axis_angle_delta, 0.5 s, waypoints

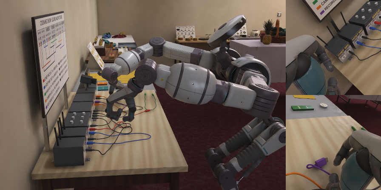R 810 -358 35, 18 -21 -96, -73 -68 1, 10, tips 24 36 133, 26 79 135, 8 54 92. L 784 557 231, 0 0 -100, -93 37 0, 6, tips 24 -39 133, 26 -77 135, 9 -55 92. Base. Camera 793 1691 702, -8 -95 -30, -100 9 0

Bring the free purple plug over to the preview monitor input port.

right position: 0.7 -0.7 -2.5; rotation: 0.03 -0.52 -0.86 1.5; gripper: 1.2; thumb: 0.0 -0.1 0.1; index: 0.0 0.2 0.0; middle: 0.0 0.0 0.1
left position: 0.0 0.0 0.0; gripper: 0.6; thumb: 0.0 0.1 0.0; index: 0.0 0.0 0.0; middle: 0.0 0.0 0.0
base: 0.0 0.0 0.0
